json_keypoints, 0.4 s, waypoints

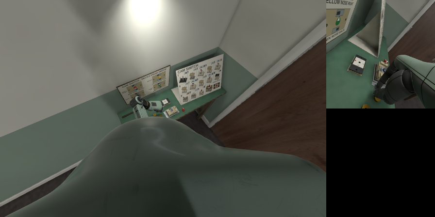R 525 -62 87, 0 -8 -100, 2 -100 8, 0, tips 19 45 149, 22 68 150, 8 53 83, -13 49 74. Camera 91 -14 965, 44 -10 -89, -22 -98 0
{"arm": {"points": [525.1, -52.6, 206.2, 525.1, -52.5, 85.8, 525.5, -72.5, 87.4], "thumb": [19.3, 45.5, 148.6], "index": [21.6, 68.3, 150.0], "middle": [8.2, 52.6, 83.0], "ring": [-13.4, 49.4, 74.3]}}

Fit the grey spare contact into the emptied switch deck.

{"arm": {"points": [486.3, -170.9, 238.7, 486.3, -171.8, 118.3, 488.6, -191.5, 120.1], "thumb": [19.5, 49.5, 147.4], "index": [21.6, 64.4, 148.7], "middle": [8.1, 52.5, 82.8]}}
